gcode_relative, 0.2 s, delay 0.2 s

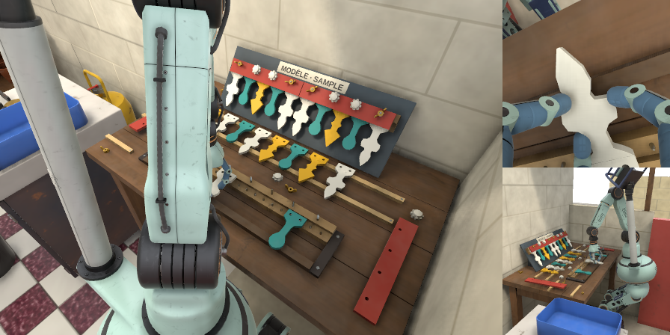R 193 185 53, -14 -8 -99, 79 59 -16, 42, tips 0 -24 144, 29 14 146, -28 11 145. Base. Camera -157 -234 676, 55 43 -71, 60 -80 -2

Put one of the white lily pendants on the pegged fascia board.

G91 G1 X1.8 Y0.7 Z-9.7 A0.0 B0.0 C0.0 S26.8
